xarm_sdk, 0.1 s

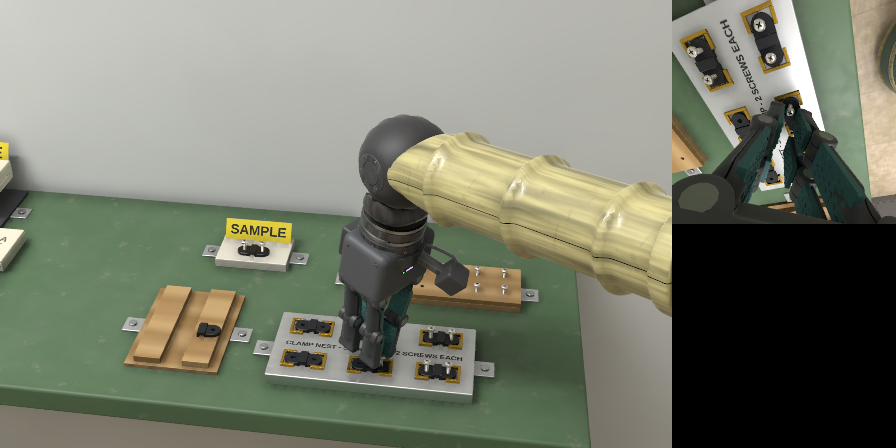R 787 -44 846, 5 16 -99, -94 34 0, 12. Camera -6 -358 1533, 77 34 -54, 41 -91 0
arm.set_servo_cartesian([787.4, -44.2, 846.1, 179.8, 9.6, -109.7])
arm.set_gripper_position(92)

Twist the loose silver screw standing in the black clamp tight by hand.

arm.set_servo_cartesian([780.0, -42.8, 846.2, 179.8, 9.7, -85.1])
